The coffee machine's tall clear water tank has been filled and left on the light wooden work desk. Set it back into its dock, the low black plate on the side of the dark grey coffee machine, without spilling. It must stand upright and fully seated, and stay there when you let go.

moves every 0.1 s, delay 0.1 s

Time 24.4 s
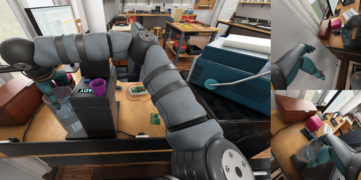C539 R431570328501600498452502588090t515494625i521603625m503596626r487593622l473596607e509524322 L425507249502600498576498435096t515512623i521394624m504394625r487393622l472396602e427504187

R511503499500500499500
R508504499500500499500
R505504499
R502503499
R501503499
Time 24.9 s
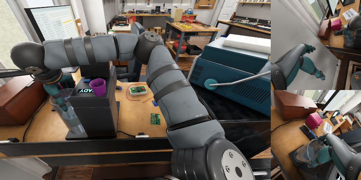C539 R435572328502600498452503588090t514494625i521603625m504597626r487593622l473596607e512525324 L425507249502600498576498435096t515512623i521394624m504394625r487393622l472396602e427504187

R501503499
R501505499t501534502i499484503m500488499r500499500
R501504499t500511502i500495502m500496500
R502503499t500499500i500501500m500501500r500501500
Rt500499499m500501500r500502500l500501499
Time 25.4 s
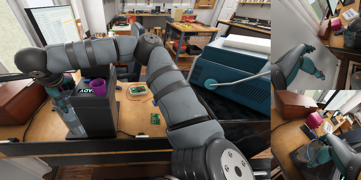C539 R435574328502600498452502588092t514493624i521604625m504597626r487593622l473596607e512526325 L425507249502600498576498435096t515512623i521394624m504394625r487393622l472396602e427504187

R502502500t500500499i499502499m500502500r500503500l500502499
R502501500t499499499i499502499m500502500r500503500l500503499
R501499500t499494497i499506497m500508500r500507500l500506497
R501496500t498487494i500513493m500515495r500515497l500510494
R501494499t500488494i500514491m500514494r500516495l500509494
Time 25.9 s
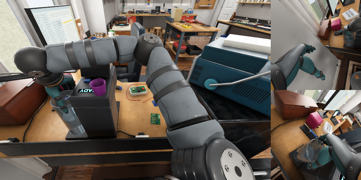C539 R435574328503600498452503588096t514489623i521606624m504601626r487598622l472600605e512526324 L425507249502600498576498435096t515512623i521394624m504394625r487393622l472396602e427504187

R501495499500500500500t501493497i500511491r500513495l500509494
Rt503499500i500502497
Rt503500500i500498501
hold
Rt500499500i500497502
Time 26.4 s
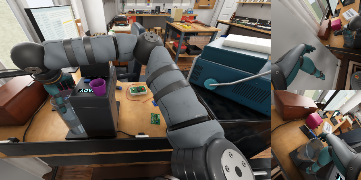C539 R435572328503600498452503588096t516479618i521618617m504615620r487615617l474606601e512525324 L425507249502600498576498435096t515512623i521394624m504394625r487393622l472396602e427504187

Rt499500500
R501496499l499504497
R501488499t499500500
R497479498
R492472498e490485488
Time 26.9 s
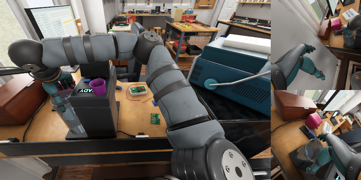C539 R435568328503600498452503588096t515479618i521615619m504615620r487615617l473607600e511524323 L425507249502600498576498435096t515512623i521394624m504394625r487393622l472396602e427504187

R486470498l499504497
R482471498
R483477499
R487484499l499504497
R493491499
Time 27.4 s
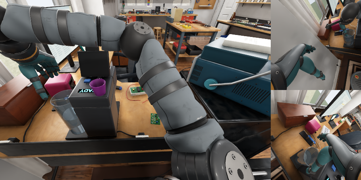C539 R427555327503600498452503588096t515479618i521615619m504615620r487615617l473609599e504519317 L425507250502600498576498435096t515512623i521394624m504394625r487393622l472396602e427504187

R498496499
Rl499503498
hold
hold
hold
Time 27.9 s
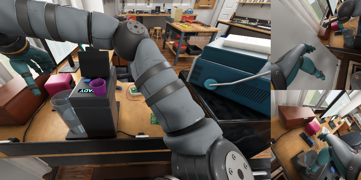C539 R425552327503600498452503588096t515479618i521615619m504615620r487615617l472612597e501518315 L425507249502600498576498435096t515512623i521394624m504394625r487393622l472396602e427504187

hold
R502502501
hold
hold
hold
hold
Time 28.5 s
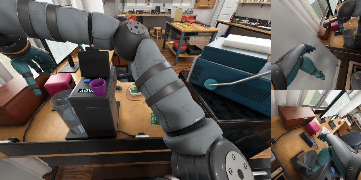C539 R425552327503600498452503588096t515479618i521615619m504615620r487615617l472613596e502518315 L425507249502600498576498435096t515512623i521394624m504394625r487393622l472396602e427504187

hold
hold
hold
hold
hold
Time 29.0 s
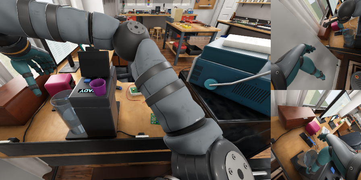C539 R425552327503600498452503588096t515479618i521615619m504615620r487615617l472613596e502518315 L425507249502600498576498435096t515512623i521394624m504394625r487393622l472396602e427504187

done
